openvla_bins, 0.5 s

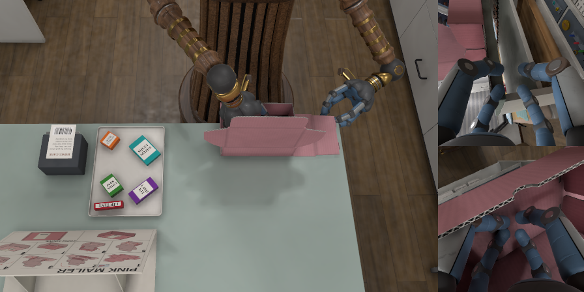R 111 -47 1311, 37 48 79, 40 69 -61, 19, tips 0 -15 174, 23 0 178, 0 23 178, -17 1 175. L 389 -103 1404, -80 59 -3, -30 -35 89, 40, tips 0 30 179, 29 0 179, 0 -29 179, -30 0 179. Base. Camera 2040, 4 -40 -92

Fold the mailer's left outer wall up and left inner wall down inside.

128 128 128 128 128 128 35 128 128 128 127 128 128 128 127 128 128 128 128 114 111 76 141 158 138 52 128 128 128 128 128 128 129 128 128 128 128 128 128 128 128
